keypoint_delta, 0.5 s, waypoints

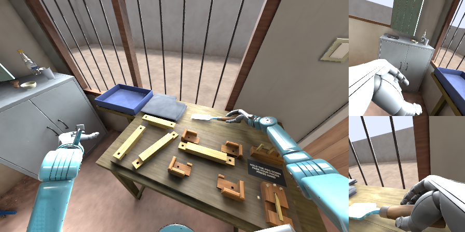R 346 524 543, -72 63 30, 32 -8 94, 25, tips 12 22 124, 21 60 124, 4 64 126. L -363 388 309, 9 58 81, 99 0 -12, 31, tips 15 -15 125, 15 -79 126, 7 -43 74. Base. Head -9 43. Camera 577, 0 68 73, 100 0 0

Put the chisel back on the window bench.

R502520500506501512496503485t505524494i499491497m500490496 L500500500504500499495500500t500500500i500500500m500500499 B500500500
